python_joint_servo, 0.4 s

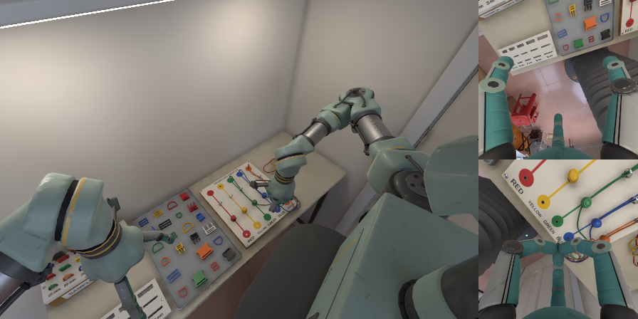R joints 85 63 -106 141 -137 91 -48, 319 -254 866, 5 4 -100, 22 -98 -3, 1, tips 0 -11 132, 9 5 133, -4 2 133. L joints 111 42 -93 120 -108 112 -48, 405 171 1070, 0 0 -100, 0 -100 0, 142, tips 0 82 147, 71 -41 147, -71 -41 147. Torso joints 365. Base. Camera 159 149 1537, 43 -54 -73, -78 -62 -1
right.servo_j([1.489, 1.092, -1.857, 2.469, -2.392, 1.587, -0.840])
right.gripper.move(0.001)
right.move_thumb(0.000, -0.011, 0.132)
right.move_index(0.009, 0.005, 0.133)
right.move_middle(-0.004, 0.002, 0.133)
left.servo_j([1.934, 0.726, -1.627, 2.090, -1.881, 1.950, -0.846])
left.gripper.move(0.142)
left.move_thumb(0.000, 0.082, 0.147)
left.move_index(0.071, -0.041, 0.147)
left.move_middle(-0.071, -0.041, 0.147)
torso.move(0.365)
base.move(0.000, 0.000, 0.000)

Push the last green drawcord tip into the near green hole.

right.servo_j([1.374, 1.025, -1.885, 2.421, -2.508, 1.530, -0.763])
right.gripper.move(0.000)
right.move_thumb(0.000, -0.008, 0.131)
right.move_index(0.004, 0.002, 0.130)
right.move_middle(0.001, 0.000, 0.129)
left.servo_j([1.935, 0.727, -1.627, 2.091, -1.880, 1.950, -0.846])
